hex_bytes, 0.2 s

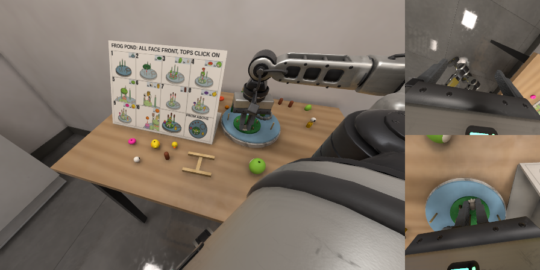R 153 351 376, 0 100 0, -100 0 7, 15. L -456 269 -16, 0 100 0, 10 0 99, 110. Base. Head -40 47. Camera 402, 0 73 69, 100 0 0

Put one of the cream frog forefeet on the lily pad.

8018008008097E8803BC6800800800800800800000800800800800800
